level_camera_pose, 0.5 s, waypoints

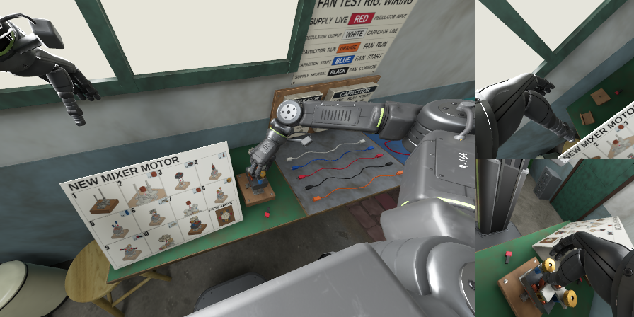R 82 425 316, 1 100 -1, -78 0 -62, 32, tips 12 17 104, 20 62 106, 5 62 106, -8 34 53, -18 33 49. L -305 171 292, 0 100 0, 31 0 -95, 81, tips 13 10 103, 18 -89 104, 3 -90 105, -11 -90 102, -24 -88 86. Base. Camera 1390, 0 75 66, 100 0 0
R520606329501600499422500438032t500500500i500500500m500500500r500500500l500500500 L424543323500600500531500405081t500500500i500500500m500500500r500500500l500500500 B500500500

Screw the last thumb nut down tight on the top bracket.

R521606329501600499434500425033r500500503
